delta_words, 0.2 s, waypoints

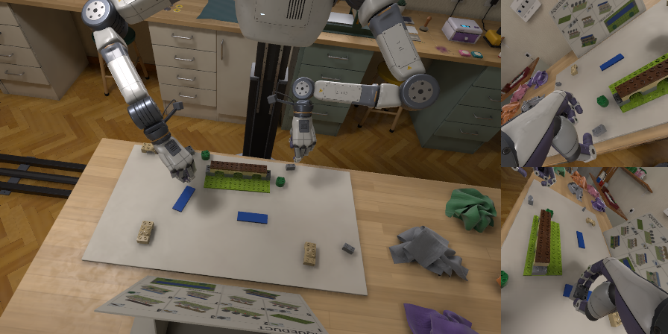R -144 758 570, -1 100 0, 80 1 -60, 26, tips 16 24 124, 24 64 126, 6 66 125, -10 43 56, -22 42 51. L 214 761 680, 0 100 0, -10 0 99, 25, tips 16 -19 106, 16 -74 107, 7 -44 74, -10 -40 67, -22 -39 59. Base. Camera 851, 7 78 63, 100 -9 0

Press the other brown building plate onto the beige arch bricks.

R right 49 up 6 away 23 ccw 11 close 15t504530490i497483494m500488494r500499500l501499501 L right 4 down 7 tipaway 0t500500500i500500500m500500500r500500500l500500499 B500500500
